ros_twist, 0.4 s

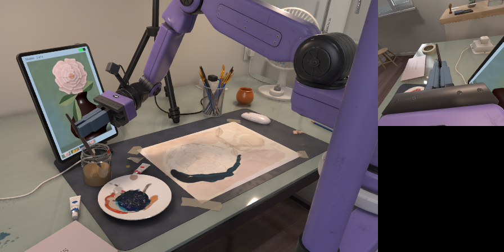R 517 248 153, -18 94 -28, 98 19 0, 6. Camera -115 476 468, 69 -59 -42, -63 -78 7

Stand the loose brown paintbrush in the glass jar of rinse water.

twist: {linear: {x: 0.002, y: -0.011, z: -0.043}, angular: {x: 0.00, y: 0.00, z: 0.00}}
gripper: {position: 0.000}
